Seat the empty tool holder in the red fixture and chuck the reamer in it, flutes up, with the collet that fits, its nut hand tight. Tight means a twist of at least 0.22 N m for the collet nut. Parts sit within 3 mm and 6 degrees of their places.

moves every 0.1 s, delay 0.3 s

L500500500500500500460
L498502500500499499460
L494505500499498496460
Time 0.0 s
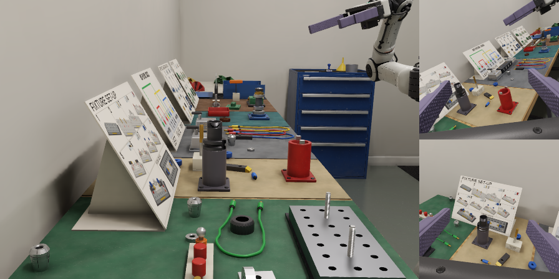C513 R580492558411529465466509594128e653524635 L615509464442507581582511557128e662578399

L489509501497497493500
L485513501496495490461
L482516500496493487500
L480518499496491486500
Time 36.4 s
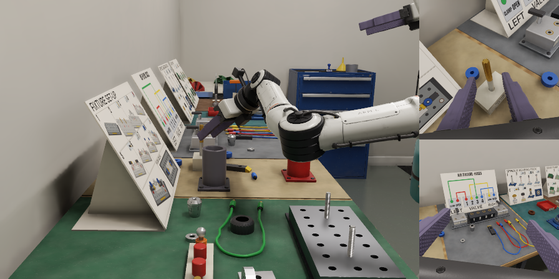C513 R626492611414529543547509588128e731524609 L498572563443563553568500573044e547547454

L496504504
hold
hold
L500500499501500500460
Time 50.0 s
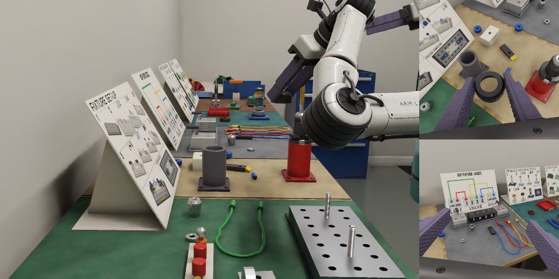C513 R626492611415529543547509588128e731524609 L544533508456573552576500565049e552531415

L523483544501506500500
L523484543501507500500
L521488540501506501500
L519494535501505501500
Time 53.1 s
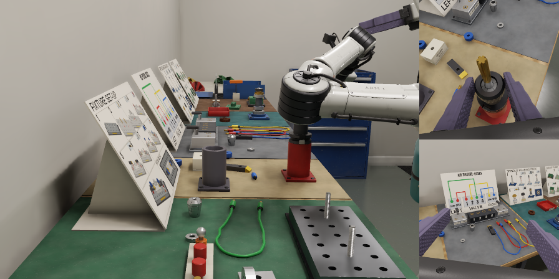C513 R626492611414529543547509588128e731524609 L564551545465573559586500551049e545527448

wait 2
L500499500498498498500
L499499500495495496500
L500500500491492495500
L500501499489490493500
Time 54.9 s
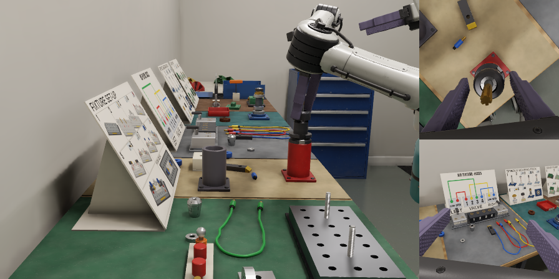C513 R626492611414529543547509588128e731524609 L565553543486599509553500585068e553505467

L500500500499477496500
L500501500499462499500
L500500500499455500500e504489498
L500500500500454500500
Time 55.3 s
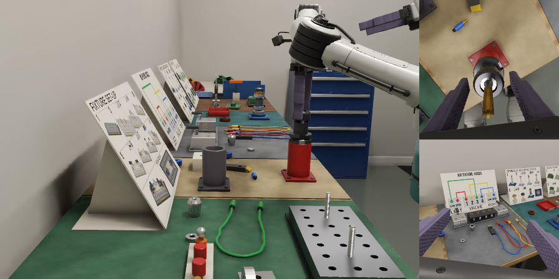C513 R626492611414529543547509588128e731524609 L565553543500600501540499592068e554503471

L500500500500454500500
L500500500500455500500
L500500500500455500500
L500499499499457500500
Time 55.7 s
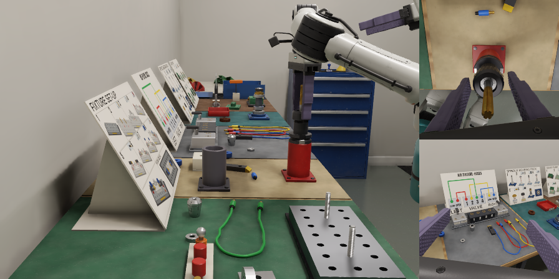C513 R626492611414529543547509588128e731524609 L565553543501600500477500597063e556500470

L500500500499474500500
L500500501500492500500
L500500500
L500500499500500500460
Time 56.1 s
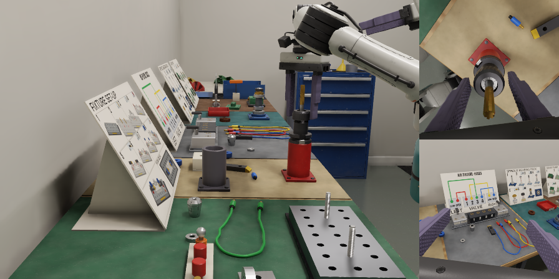C513 R626492611414529543547509588128e731524609 L565553543501600500420501560063e557496469

L500500500500500500460
L500500500500500500460
L500500500500500500460
L500500500500500500490
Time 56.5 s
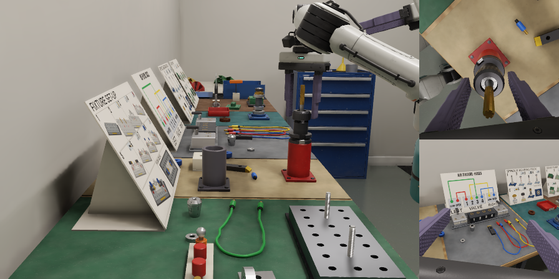C513 R626492611414529543547509588128e731524609 L565553543501600500416501554063e557496469

L500500500500500500490
L500500500500500500490
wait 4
L500500500500523500500
L500500500500545500500
L500500500500551500500
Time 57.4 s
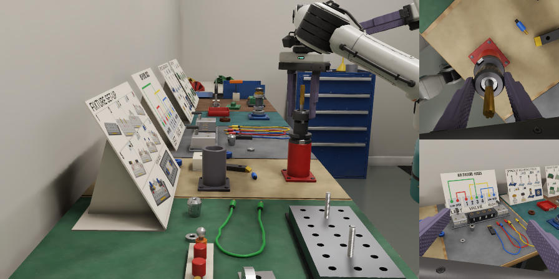C513 R626492611414529543547509588128e731524609 L565553543501600500416501554049e557496469

L500501500501551500500
L500501500501552500500
L500501500501552500500
L500501501501552500500
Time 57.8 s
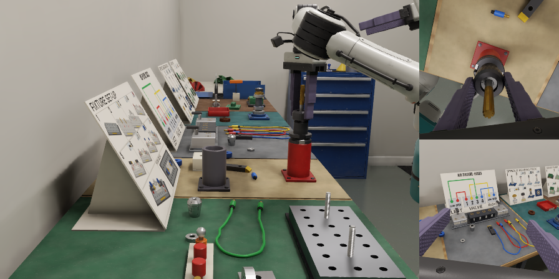C513 R626492611414529543547509588128e731524609 L565553543501600500465500594049e556499470

L500501501501552500500
L500501501501551500500e500499499
L500501501501551500500
L500501501501552500500e499502500
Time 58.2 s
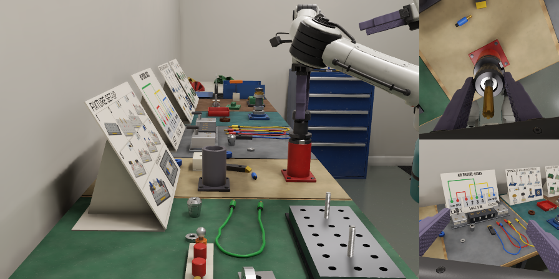C513 R626492611414529543547509588128e731524609 L565553543501600499543500590049e555503471

L500501501501552499500e501496499
L500501501501552499500
L500501501501552499500
L500501501501552499500e500500500
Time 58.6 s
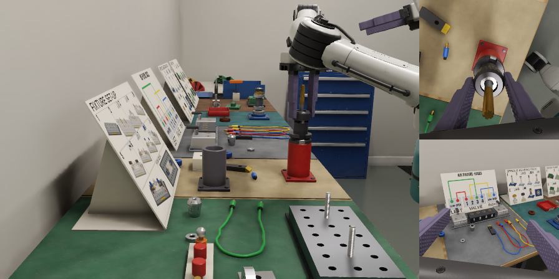C513 R626492611414529543547509588128e731524609 L565553543500600500595500532049e555503471

L501501501501552500500e501496499
L501501501500552500500
L501501501500552500500e499504502
L501501501501552500500e501496500
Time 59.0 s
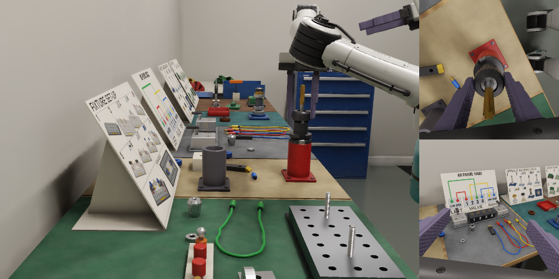C513 R626492611414529543547509588128e731524609 L565553543500600500589500454049e555503471

L501501501501552499500
L500501501500552500500e499503500
L500501501500552500500e501497499
L500501501501552500500
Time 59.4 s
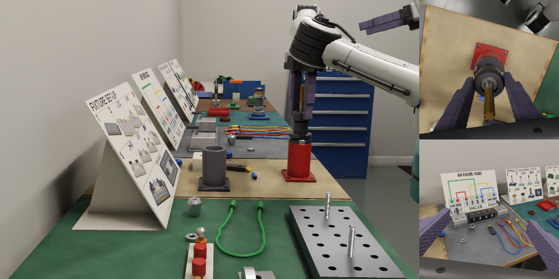C513 R626492611414529543547509588128e731524609 L565553543500600500529500404049e555503471

L500501501501552500500
L500501501501551500500e500499498
L500501501501551500500
L501501501501552500500e499503500
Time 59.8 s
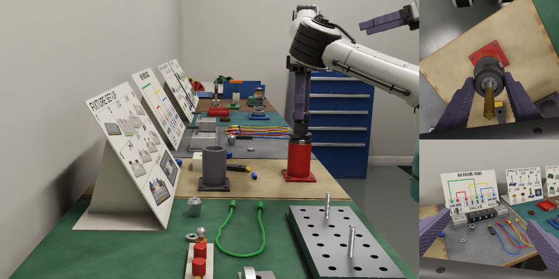C513 R626492611414529543547509588128e731524609 L565554543501600500451500413049e554503471

L500501500500549500500
L500501500500530500500
hold
hold
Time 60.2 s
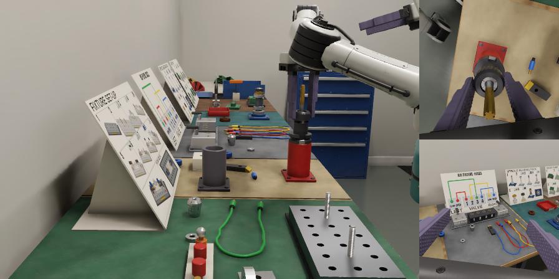C513 R626492611414529543547509588128e731524609 L565554543500600500404500473049e554504471

L500501500500500500500
L500501500500500500514
hold
hold
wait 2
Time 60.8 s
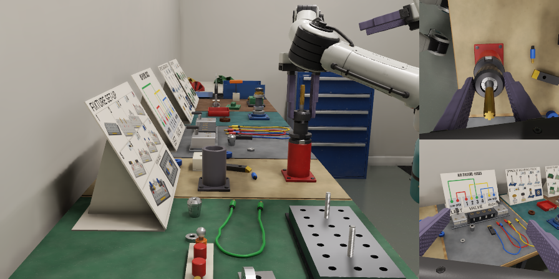C513 R626492611414529543547509588128e731524609 L565554543500600500400500490049e554505471

hold
L500499500500496500500
L500499500500477500500
L500500500500457500500
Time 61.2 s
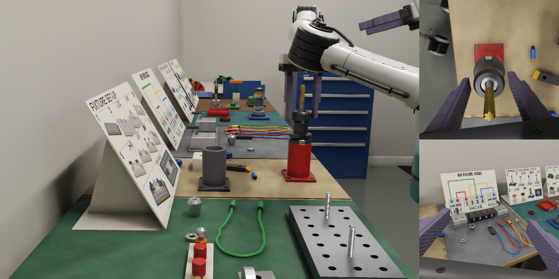C513 R626492611414529543547509588128e731524609 L565554543500600500400500490063e554505471

L500500500500449500500
L500500500500448500500e503490497
L500500500500448500500
L500500500500447499500
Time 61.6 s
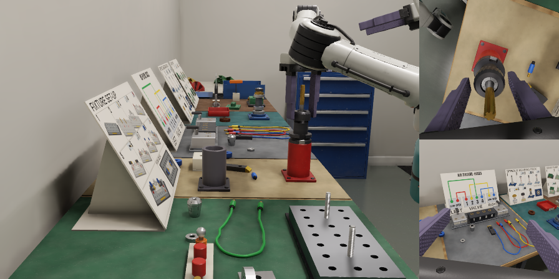C513 R626492611414529543547509588128e731524609 L565554543500600500415500448063e554504471

L500500500500447499500
L500500500500448500500e505488497
L500500500500448500500
L500499500500447500500
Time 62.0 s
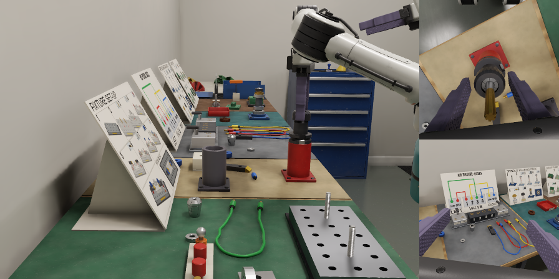C513 R626492611414529543547509588128e731524609 L565554543501600500479500402063e556500470

L500500500500447500500
L500500500500448500500
L500500500500448500500e507487499
L500500500500447499500
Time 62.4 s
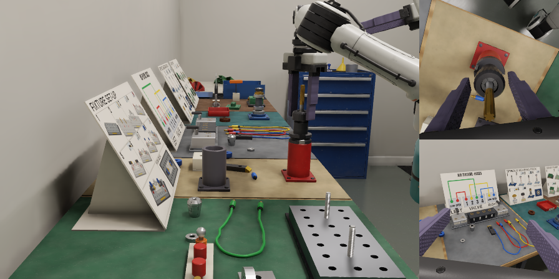C513 R626492611414529543547509588128e731524609 L565554543500600500557500418063e558495469

L500500500500447499500
L500500500500448500500
L500500500499448500500e510486500
L501500500499448500500
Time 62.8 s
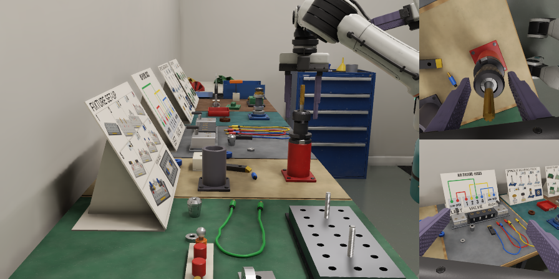C513 R626492611414529543547509588128e731524609 L565554543501600500599499485063e560490468

L500500500500448500500
L500500500500447500500
L500500500500447500500
L500500500499448500500e514485502
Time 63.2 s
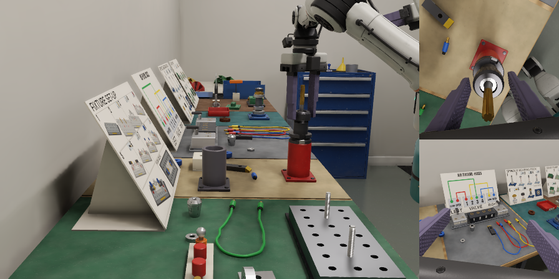C513 R626492611414529543547509588128e731524609 L565554543501600500579500561063e564485468

L500500500499448500500
L500499500500447500500
L500500500500448500500
L500500500499448500500
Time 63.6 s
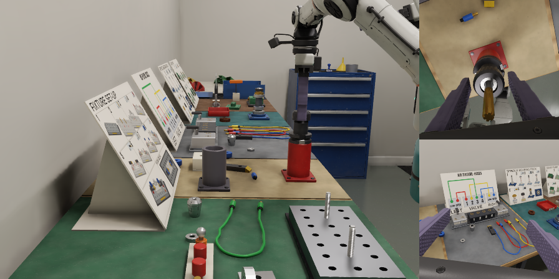C513 R626492611414529543547509588128e731524609 L565554543501600500509500600063e569479468

L500500500499447500500
L500499500500451500500e519488505
L500500500500471500500
L500500500500491500500
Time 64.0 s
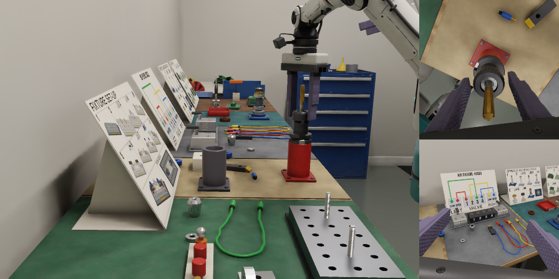C513 R626492611414529543547509588128e731524609 L565554543501600500434501575063e576474470

L499500500500499500500
L499500500500500500460
L500500500500500500460
L500500500500500500460
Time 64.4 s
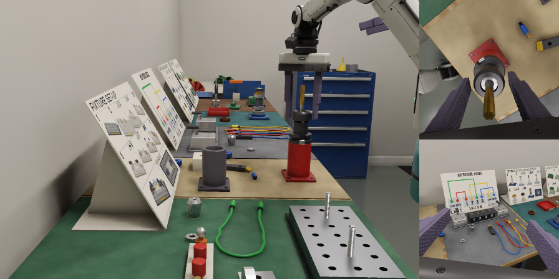C513 R626492611414529543547509588128e731524609 L565554543501600500411501546063e581470471

hold
L500500500500500500460
L500500500500500500490
L500500500500504500490
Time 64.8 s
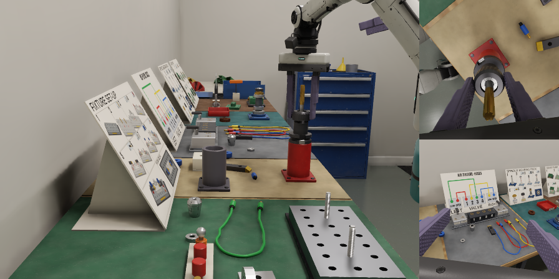C513 R626492611414529543547509588128e731524609 L565554543501600500411501546049e581470471

L500500500500523500490
L500500500500544500500
L500500500500552500500
L500500500501552500500
L500500500501553500500
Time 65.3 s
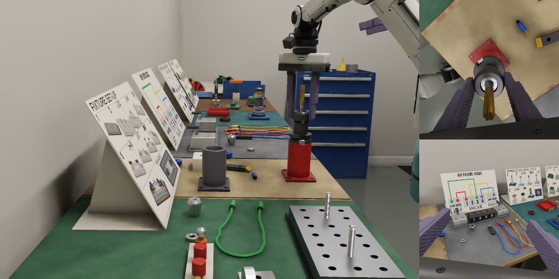C513 R626492611414529543547509588128e731524609 L565554543501600500419501559049e579471471

L500500500501553500500
L500500501501553500500e488511497
L500500501501553500500
L500500501501553499500
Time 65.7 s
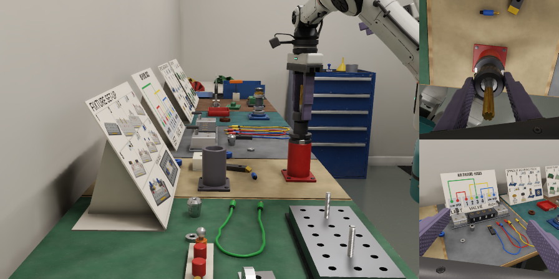C513 R626492611414529543547509588128e731524609 L565554543501600500487501599049e571477469

L500500501501553499500
L500500501501553499500
L500500501501553499500e491511498
L500500501501553499500
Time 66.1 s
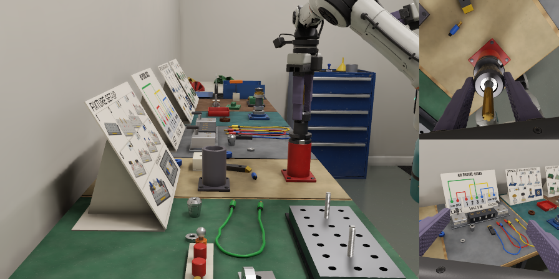C513 R626492611414529543547509588128e731524609 L565554543500600499564501577049e566483468

L500500501501553499500
L500500501501553499500
L501500501501553499500
L501500501500553499500e494511501
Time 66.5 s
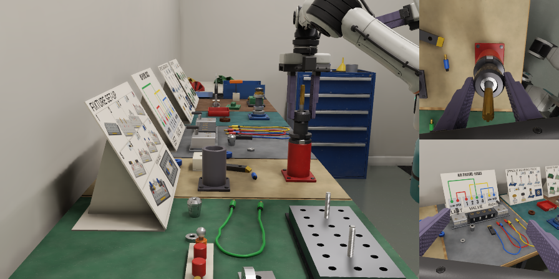C513 R626492611414529543547509588128e731524609 L565554543500600499600500505049e562488468

L501500501500553499500
L501500501500553499500
L501500501500553499500
L501500501500554499500e497508503
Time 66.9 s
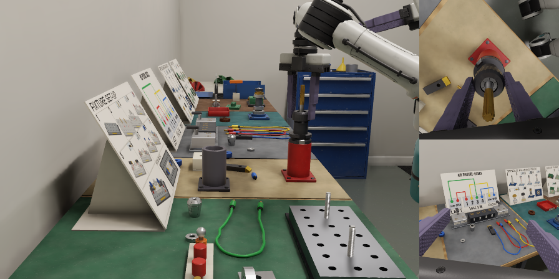C513 R626492611414529543547509588128e731524609 L565554543500600500572500431049e558494468

L501500501500554499500
L501500501500553500500
L501500500500553500500
L501500500500553500500
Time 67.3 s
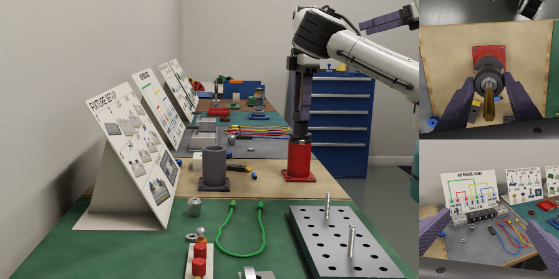C513 R626492611414529543547509588128e731524609 L565554543500600500498500400049e556498469

L501500500500553500500
L501500500500553500500e498507502
L501500500500550500500
L501500500500531500500
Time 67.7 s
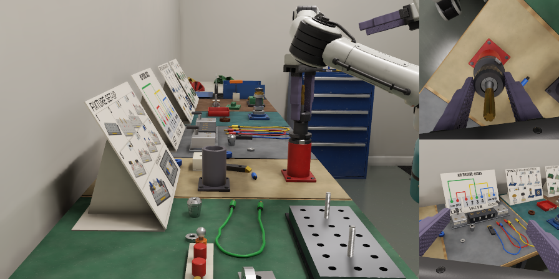C513 R626492611414529543547509588128e731524609 L565554543500600500425500433049e554503470

hold
hold
hold
L500500500500500500514
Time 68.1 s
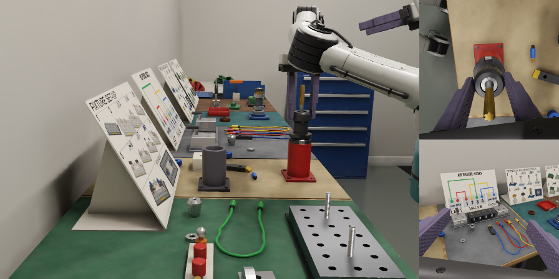C513 R626492611414529543547509588128e731524609 L565554543500600500400500494049e554506471

hold
hold
hold
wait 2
L500500500500488500500
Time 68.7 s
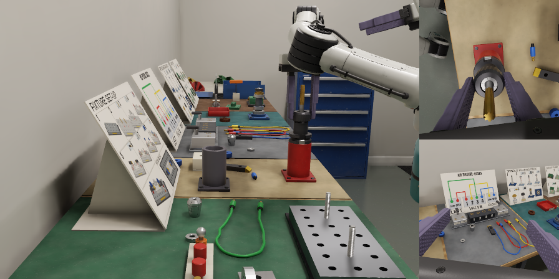C513 R626492611414529543547509588128e731524609 L565554543500600500400500495060e554506471

L500500500500466500500
L500500500500452500500e502491497
L500500500500448500500
L500499500500447500500
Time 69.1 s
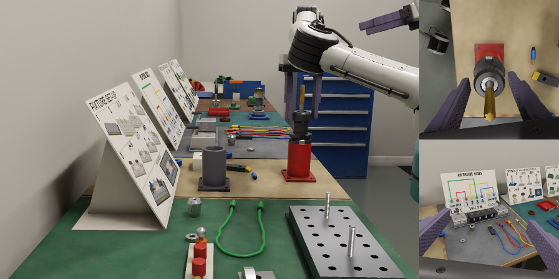C513 R626492611414529543547509588128e731524609 L565554543500600500402500480063e554506471

L500500500500447499500
L500500500500447499500e504489497
L500500500500447500500
L500499500500447500500
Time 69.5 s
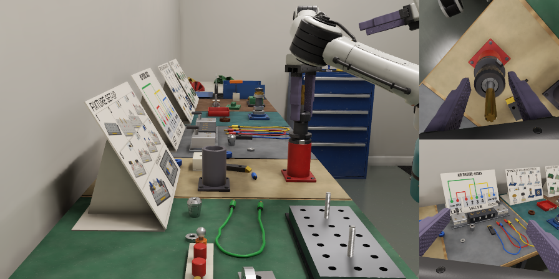C513 R626492611414529543547509588128e731524609 L565554543500600500446500416063e555502470

L500500500500447500500
L499500500500447500500
L500500500500447500500e506488498
L500499500500447500500
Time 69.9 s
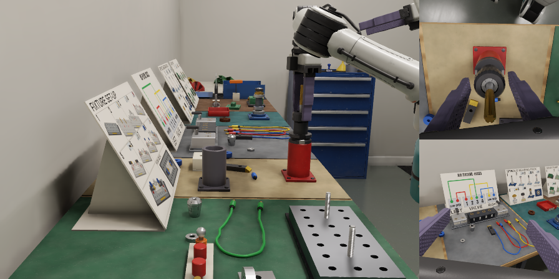C513 R626492611414529543547509588128e731524609 L565554543501600500515500401063e556498469

L501500500500447499500
L500500500500447499500
L500500500499447500500e509486499
L500500500500447500500
